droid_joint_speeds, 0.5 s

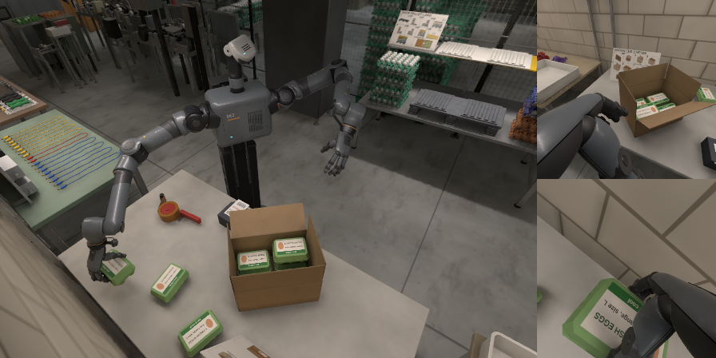R joints 3 78 -17 68 72 -59 45, 430 -712 136, -15 28 -95, 51 -80 -32, 90, tips 18 -11 122, 28 95 125, 6 95 125, -17 96 121. L joints 39 107 -29 125 129 -50 23, 479 227 409, -28 -47 -84, -94 32 14, 96, tips 17 13 122, 29 -105 124, 6 -107 125, -18 -107 121. Torso joints 747. Base. Camera 1227 -320 1154, -68 26 -68, 39 92 -4

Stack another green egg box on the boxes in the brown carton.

[-0.02, 0.29, 0.15, 0.57, 0.17, -0.32, 0.28, 0.22, 0.000, 0.000, 0.000, 0.000, 0.000, 0.000, 0.000, 0.000, 0.000, 0.000, 0.000, 0.000, 0.00, -0.01, 0.00, -0.01, -0.01, -0.01, 0.00, 0.00, 0.000, 0.000, 0.000, 0.000, 0.000, 0.000, 0.000, 0.000, 0.000, 0.000, 0.000, 0.000, -0.001, 0.000, 0.000, 0.000]
